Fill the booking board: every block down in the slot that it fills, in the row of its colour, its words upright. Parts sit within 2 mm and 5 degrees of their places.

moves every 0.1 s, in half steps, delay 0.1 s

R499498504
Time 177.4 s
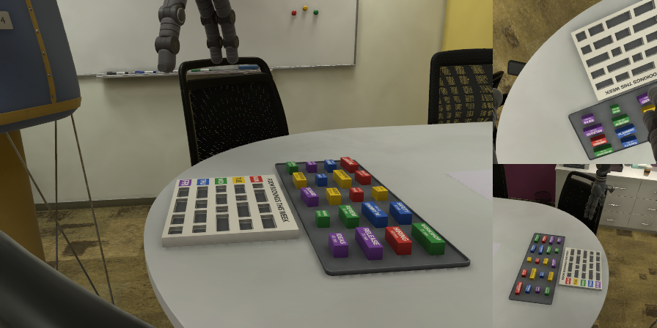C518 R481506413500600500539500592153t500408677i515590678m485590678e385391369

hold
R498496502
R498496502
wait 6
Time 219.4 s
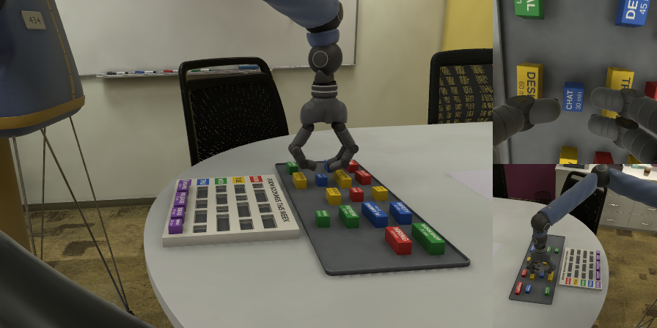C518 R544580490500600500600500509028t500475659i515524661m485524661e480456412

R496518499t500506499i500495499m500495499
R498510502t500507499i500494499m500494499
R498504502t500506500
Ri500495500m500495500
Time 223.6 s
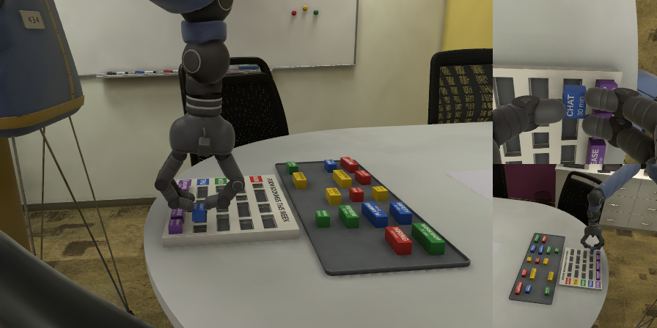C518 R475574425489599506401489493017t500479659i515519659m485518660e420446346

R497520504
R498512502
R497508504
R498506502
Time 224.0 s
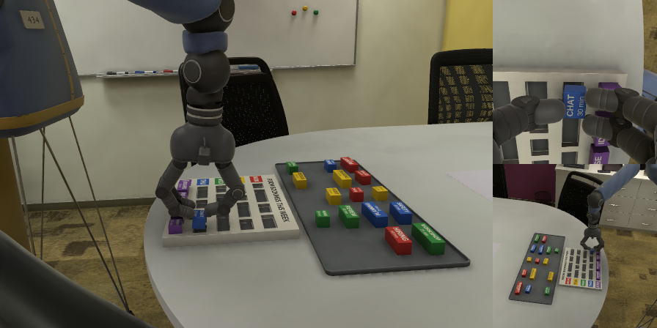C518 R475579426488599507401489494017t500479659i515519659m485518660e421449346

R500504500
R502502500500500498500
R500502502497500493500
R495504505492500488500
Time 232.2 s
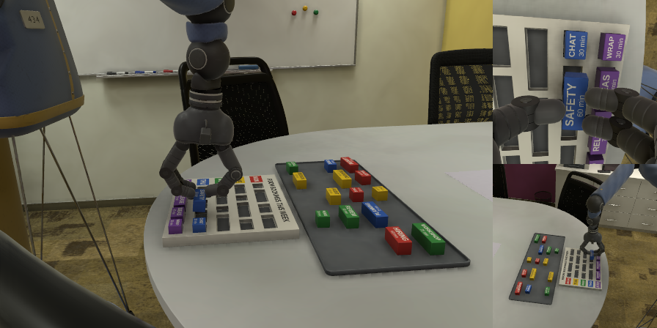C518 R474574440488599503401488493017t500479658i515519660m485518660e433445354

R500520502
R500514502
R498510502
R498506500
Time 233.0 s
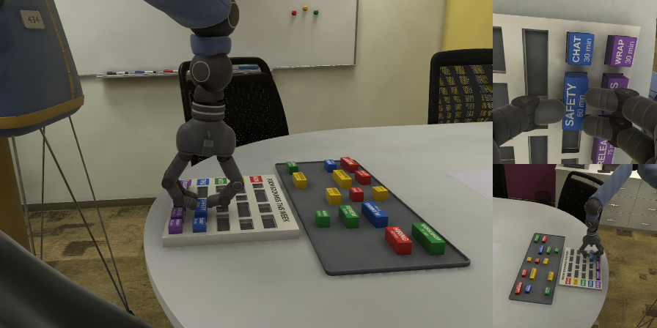C518 R475580440487599502401487493017t500479658i515519660m485519660e435448355

R493504503494500485500
R493504503496500485500
R495502503497500491500
hold
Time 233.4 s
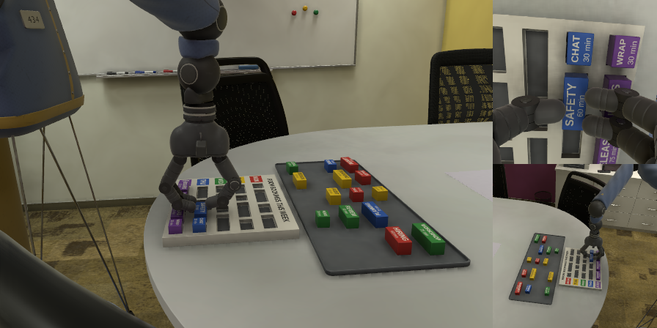C518 R474581440496600500400496493017t500479658i515519660m485519660e434449354

hold
hold
Rt500502499i500499500m500499500
R498498502t500501500i500499500m500499500
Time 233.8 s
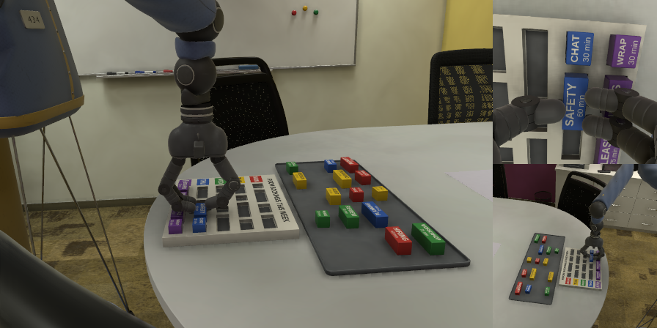C518 R474581440497600499400497493017t500479658i515519660m485519660e434449354

Rt500498500i500502500m500502500
R500496502t500497500
R499484504500502500500m500503500
R505472509500510500500t500497500i500504500m500504500e496484499
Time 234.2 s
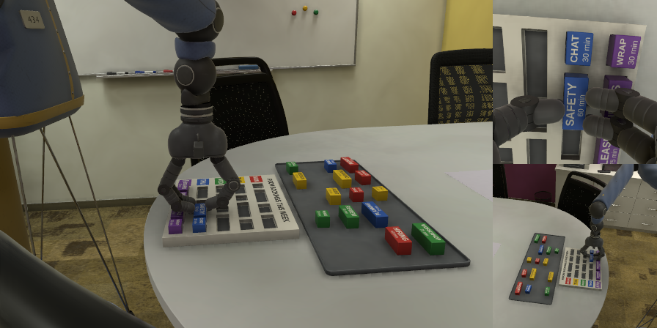C518 R474581440497600499400497493021t500477658i515520660m485520660e434449354

R526466529500530500500e519482519
R552470553500550500500t500498500e548486542
R569482570500566500500e564496553
R576492578500576500500e571504563
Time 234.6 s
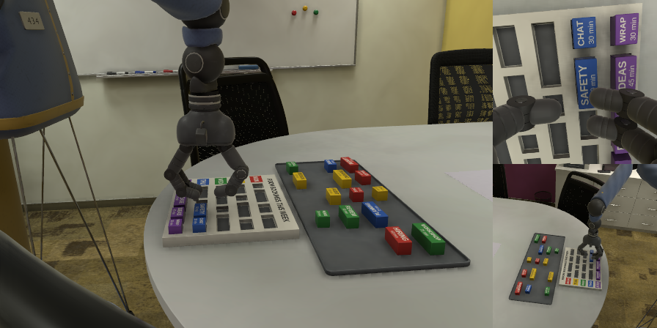C518 R480576445497600500401497513026t500475658i515523660m485523660e439445359

R573498575500580498500e565512562
R569498570498580498500e559516559
R566496568500580498500e553516558
R564496567500580498500
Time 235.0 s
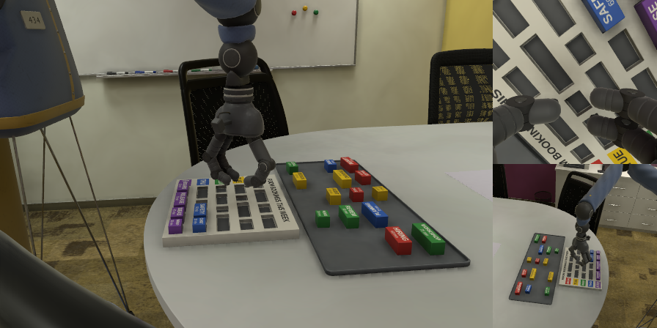C518 R495576460497600501423498564027t500475658i515524660m485524660e453446372

R562498565500580498500
R560498563498580498500
R562496563498580498500e543520556
R560498565500580498500e542516562
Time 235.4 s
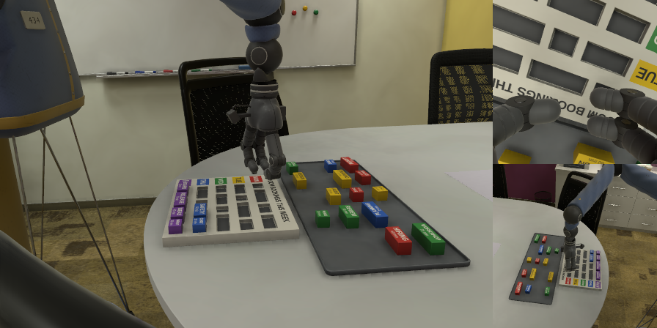C518 R511575476499600501478499598027t500475658i515524660m485524660e466451388

R560498565500580498500e540518562
R560498565500580500500e541498572
R560496563498578500500e540496576
R562494565498578498500e538510575
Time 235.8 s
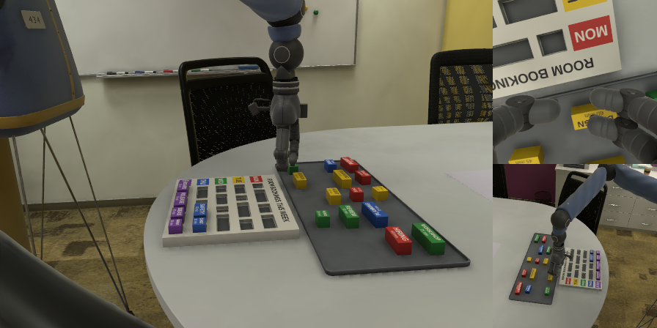C518 R523576487499600501529499596027t500475658i515524660m485524660e473452399

R563498569500580498500e536512577
R566500568500580498500e534500585
R571496571498580498500e535508593
R574496577498578500500e534518599
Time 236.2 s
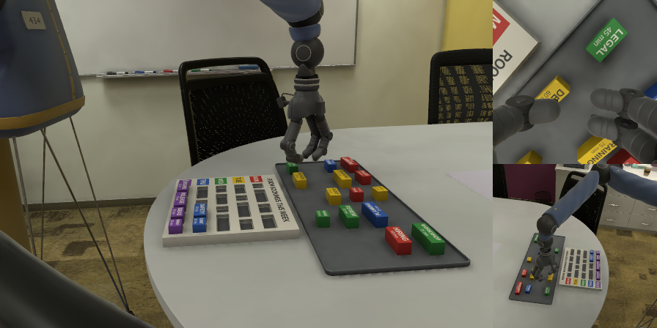C518 R539576502499600500581500559027t500475658i515524660m485524660e483452421

R572500577500574500500e531508607
R564502567500564498500e525512595
R545506548500546498500e516524563
R524514526500528498500e510530538
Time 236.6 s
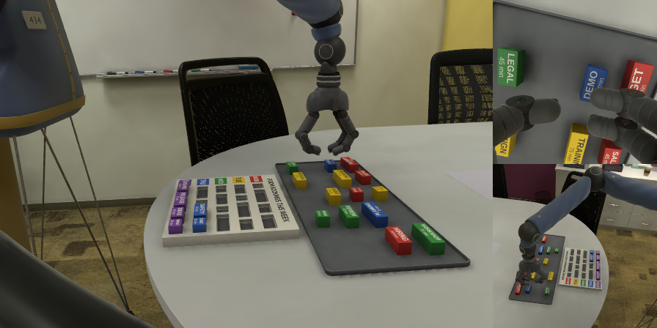C518 R552576516499600500599501517027t500475658i515524660m485524660e487453437

R509510510
hold
R498498502500500498500
hold
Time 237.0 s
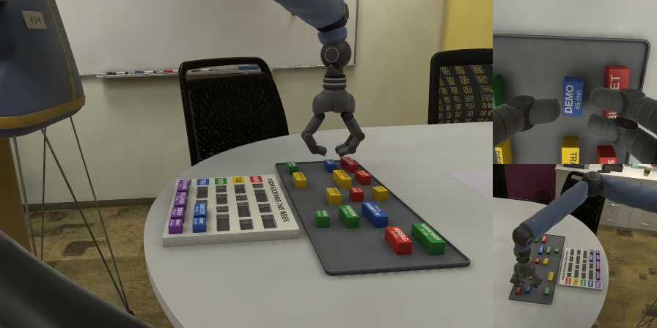C518 R556578519499600500600501504027t500475658i515524660m485524660e489456442

R498500500
R496512497
R495524495500502500500
R495526495
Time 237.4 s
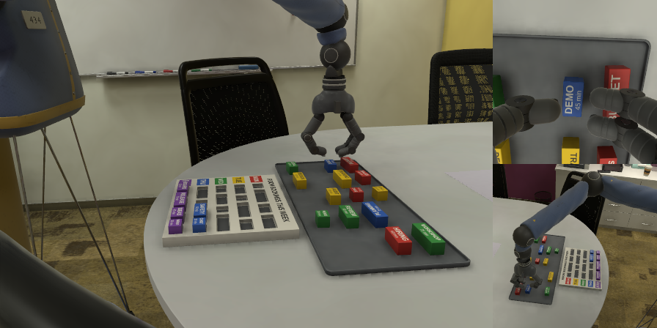C518 R556579519500600500600500504027t500475658i515524660m485524660e489457441

R498520500t500505500i500496500m500496500
R498510502t500506500i500495500m500495500
R497502504i500495500m500495500
R498500502t500499500i500495500m500495500
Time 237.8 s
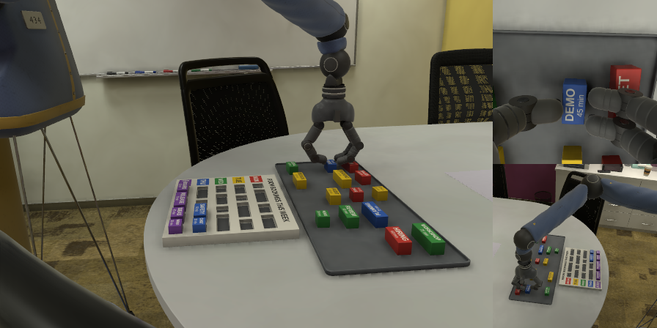C518 R555584518500600500600500503021t500478658i515521660m485521660e489460441

Rt500499500i500499500m500499500
Rt500501499i500499499m500499499
Rt500503499m500499499
Rt500503499i500498499m500497499
hold
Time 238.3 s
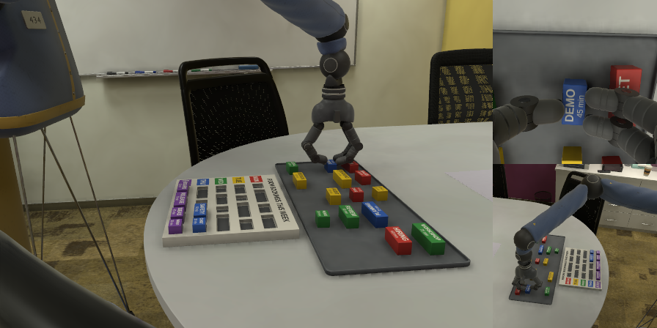C518 R555584518500600501600500503018t500479658i515519660m485519660e489460441

R498496502
R498484502
R494470499498496500500t500503499
R480448486498478498500e494458485
R462436473498454498500e487442459
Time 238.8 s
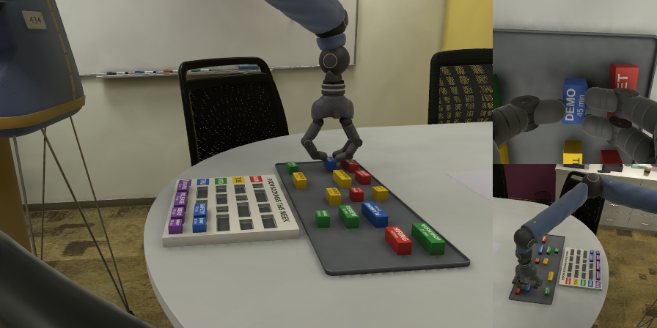C518 R554579517500600500600500509017t500479658i515518660m485518660e488456439

R439450455500436498500e479444434
R424476445500426498500e473458418
R421490440500420498500e471462420
R424496445500420498500e470466426
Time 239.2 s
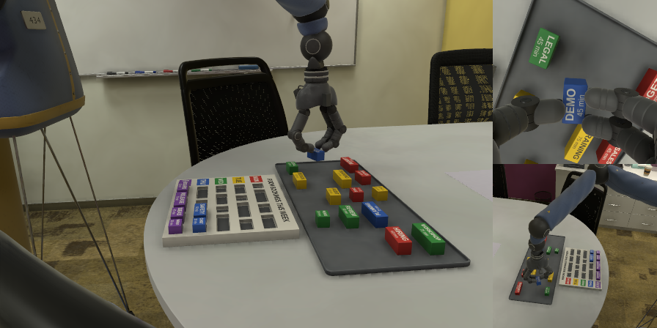C518 R542572508503600500586497551017t500479658i515518660m485518660e484446427

R426498447500420500500e469472430
R428498447500418498500e467476430
R432496448502420498500e466474436
R433498450502420500500
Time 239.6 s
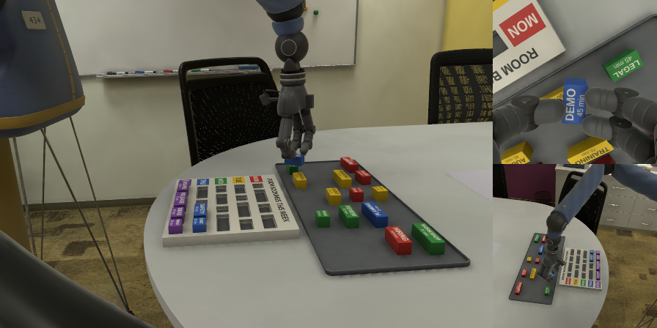C518 R527572497504600503543496590017t500479658i515518660m485518660e477439411

R433498450502420500500
R435498453502420500500
R435496451502420500500e463480445
R435496451502420500500e464478451
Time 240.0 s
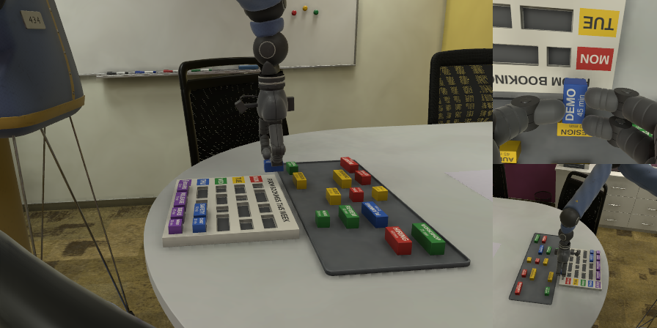C518 R513572486502600506486494599017t500479658i515518660m485518660e469434398

R435498453504422501500e460508435
R435498451504420503500e461522433
R432500446502420502500e460514438
R430496448502420502500e459524440
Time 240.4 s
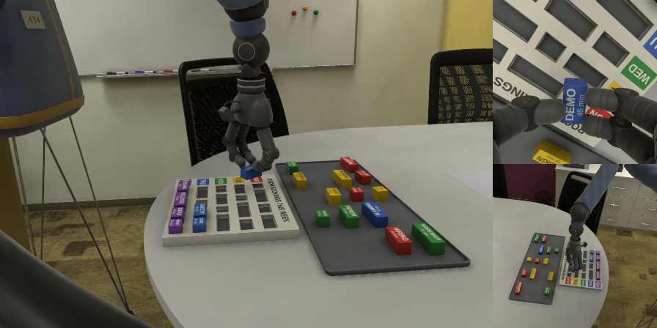C518 R499572475497600509434492574017t500479658i515518660m485518660e460433385

R426496447502420502500e456524438
R422498444502420502500e455514444
R422496442502424502500e453524443
R426500445499432504500e458528448
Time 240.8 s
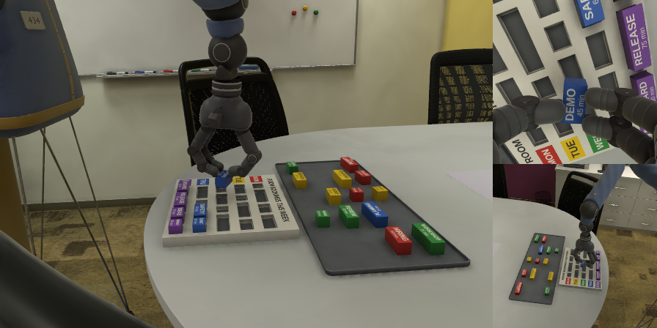C518 R483572464492599507404490526017t500479658i515518660m485518660e451436373

R446508460500450502500e473518469
R469512479500468502500e488508486
R487508494500486502500
R494502499498496502500
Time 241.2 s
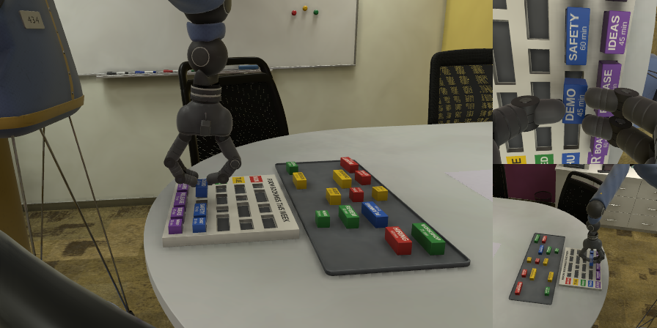C518 R473574456489599505401489494017t500479658i515518660m485518660e444439365

hold
hold
R499506504500498502500
R499518506501498504500
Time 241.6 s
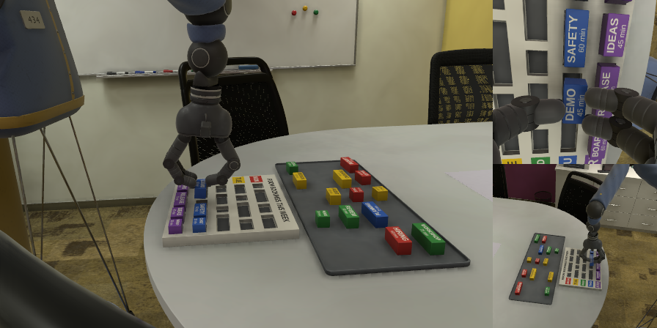C518 R473575456488599504401488493017t500479658i515518660m485518660e445440366

R499520504
R500514502500500502500
R498508502
R498504502
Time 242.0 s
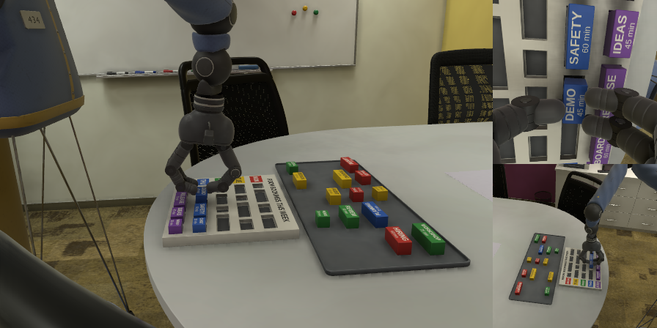C518 R473579456486599504401486492017t500479658i515518660m485518660e447442367

R500502500
R500502500500500498500
R498504502497500493500
R493506503494500489500
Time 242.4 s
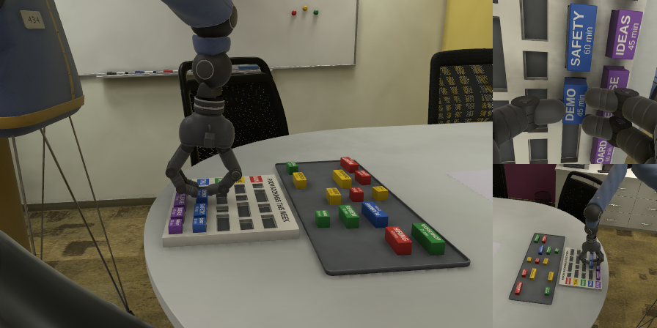C518 R474580456487599504401488492017t500479658i515518660m485518660e447443366

R493504505492500485500
R493504505494500485500e499518496
hold
R498500502499500496500
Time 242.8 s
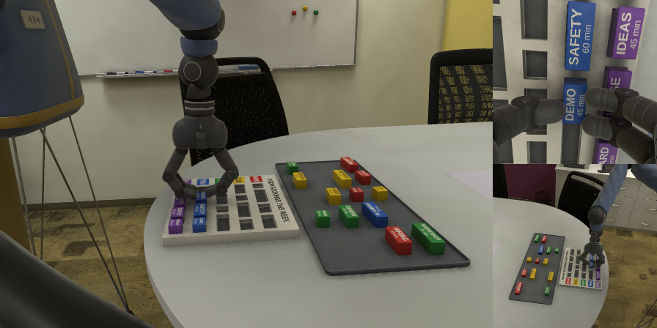C518 R473581456496600500400496493017t500479658i515519660m485518660e447444367

R500496502
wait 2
Rt500501500i500499500m500499500
R498500502t500499500i500501500m500501500
Rt500497500i500502500m500502500
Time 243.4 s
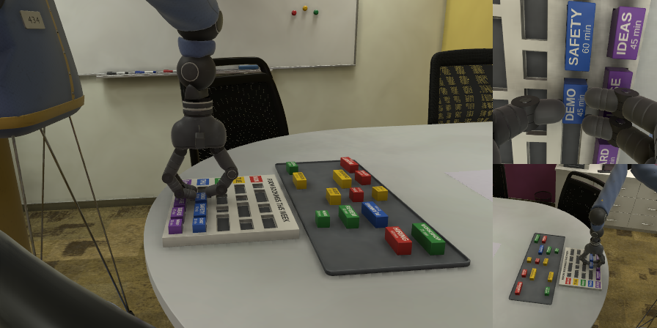C518 R473581456497600499400497493017t500479658i515519660m485518660e447445367

R500496502i500503500m500503500
R500484502500504500500t500499500
R506472501500510500500t500497500i500504500m500504500
R529468495500530500500t500498500
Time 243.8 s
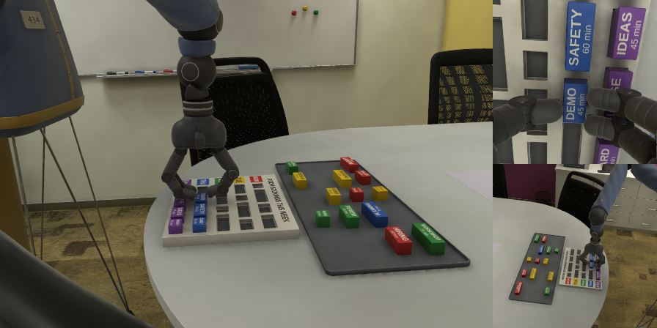C518 R473581456497600500400497494022t500477658i515521660m485521660e447444367

R557470489500554500500
R575482486500568500500
R582492485500574500500e504506503
R578498485498576500500e508508503
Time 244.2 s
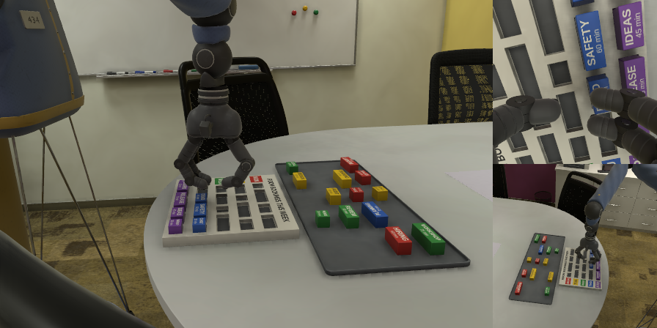C518 R486575454497600501406497533027t500475658i515524660m485524660e446443366

R575496486498578498500e508512503
R571498488498576498500e509512506
R569498487498576498500
R567496487498576498500
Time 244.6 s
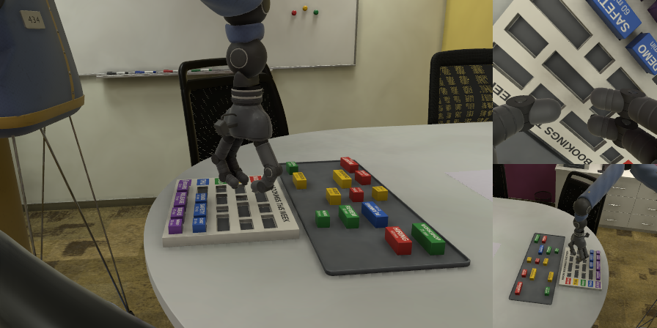C518 R500575451498600502433497574027t500475658i515524660m485524660e448445367

R567496487498578498500
R565498489498578500500e516514513
R565498489498576500500e519512517
R567496489498576498500e519518517
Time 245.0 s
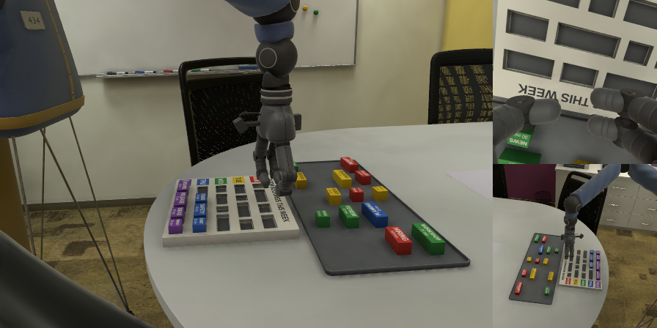C518 R516575447499600502490498599027t500475658i515524660m485524660e452448371

R565498489498576498500e518522515
R565498487498578498500e521522520
R567496489498576500500e524522524
R571496488498576500500e528524529
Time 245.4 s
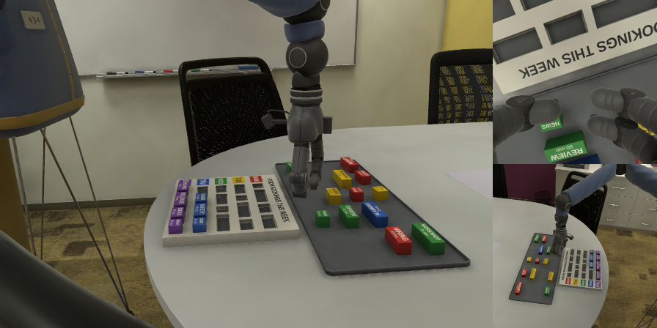C518 R530575444500600501545499589027t500475658i515524660m485524660e457452375

R573498488498576500500e527520531
R575498488498576498500e530508538
R577498487498576498500e535500546
R580498485498572500500e536508549
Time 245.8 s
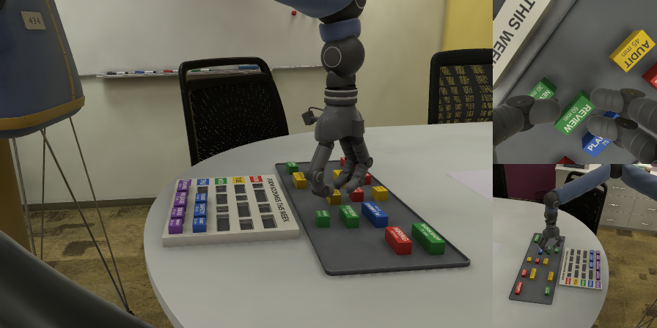C518 R544576441500600501581500558027t500475658i515524660m485524660e462454381

R575502486498566500500e536518551
R552510491498548498500
R529514497498530498500
R508508499500514498500
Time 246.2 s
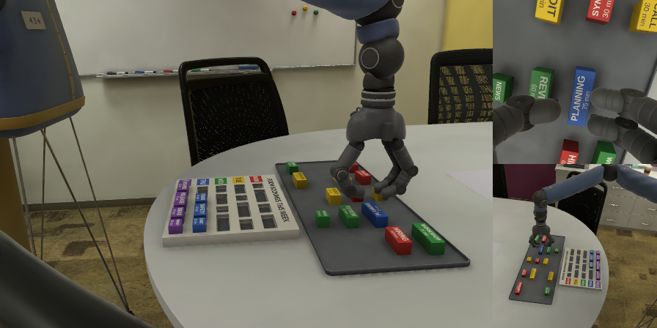C518 R559577438499600500599501515027t500475658i515524660m485524660e468456390

hold
hold
hold
R500508500
